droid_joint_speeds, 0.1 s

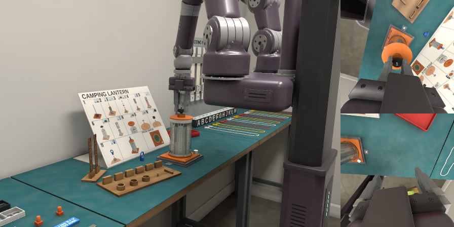R joints 21 15 35 112 0 18 -36, 338 -298 218, -1 0 -100, 27 -96 0, 94. L joints -40 24 34 96 -1 25 146, 344 -45 208, 1 0 -100, 96 27 1, 27. Torso joints 818. Base. Camera -304 978 407, 56 -81 -18, -82 -57 2

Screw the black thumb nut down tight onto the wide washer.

[0.00, 0.00, 0.00, 0.00, 0.00, 0.00, 0.00, 0.00, 0.00, 0.00, 0.00, 0.00, 0.00, 0.00, 0.00, 0.82, 0.000, 0.000, 0.000, 0.00]
